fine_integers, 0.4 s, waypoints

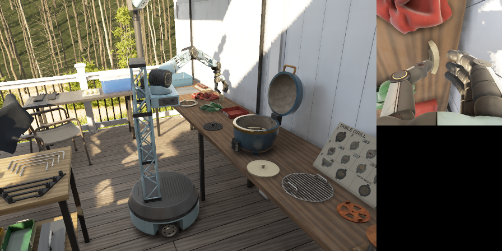R 755 669 117, 24 3 -97, 96 14 25, 31, tips 0 -28 176, 30 26 178, 0 26 178, -30 26 178. Base. Camera -114 -1984 894, 17 91 -38, 98 -20 -5
75530,66946,11700,19403,22413,2771,3123,0,-2821,17565,3034,2598,17794,0,2631,17829,-3034,2629,17802,0,0,0

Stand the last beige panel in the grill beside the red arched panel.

75701,66358,8052,19408,22411,2771,2372,0,-2216,17365,3034,2292,17694,0,2298,17729,-3034,2305,17701,15,0,2
